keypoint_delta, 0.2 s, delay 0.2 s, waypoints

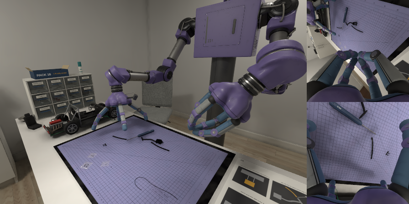R -179 348 683, 9 97 -24, -94 0 -34, 195, tips 0 -137 159, 138 0 162, 0 138 161, -138 0 162. L 131 223 415, -62 74 26, 75 47 46, 9, tips 0 14 179, 13 0 179, 0 -14 179, -14 0 179. Camera 390, -1 31 95, 100 3 0

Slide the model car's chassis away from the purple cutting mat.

R495503482498501498498498498t500500500i500500500m500500500r499500499 L500500500497498498504502502t500500500i500500500m500500500r500501500
